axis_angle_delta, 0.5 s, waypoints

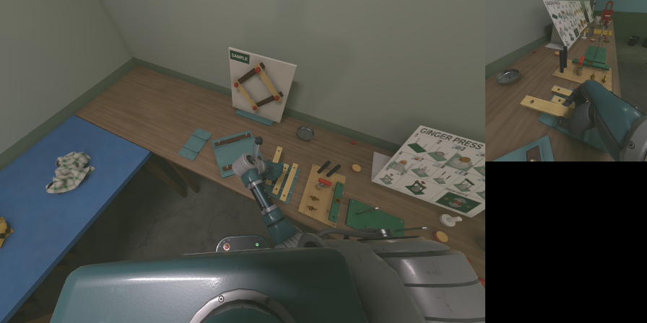R 447 -175 88, 52 -24 -82, -42 -91 0, 11, tips 15 28 124, 15 63 125, 7 45 63, -10 42 56, -22 41 51. Base. Head -4 62. Camera 117 -6 766, 47 -3 -88, -6 -100 0

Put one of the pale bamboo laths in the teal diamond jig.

position: 5.6 6.4 3.3; rotation: -0.02 0.01 1.00 20.7; gripper: 0.0; thumb: 0.1 1.6 -0.4; index: 0.2 -1.6 -0.5; middle: 0.0 0.0 0.0; ring: 0.0 0.0 0.0; little: 0.0 0.0 0.0
base: 0.0 0.0 0.0
